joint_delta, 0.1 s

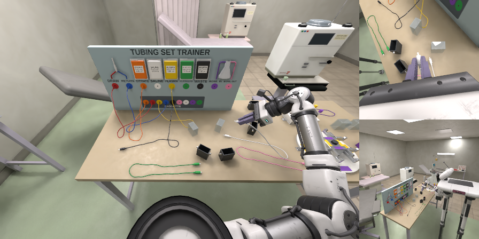R joints 85 77 -68 82 -67 97 -69, 687 -294 180, 22 62 -75, 94 -33 0, 10. Torso joints 684. Base. Head 0 45. Camera 251 0 628, 71 0 -71, 0 -100 0

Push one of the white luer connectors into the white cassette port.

R489559540469536531532490 B500500500 E501500
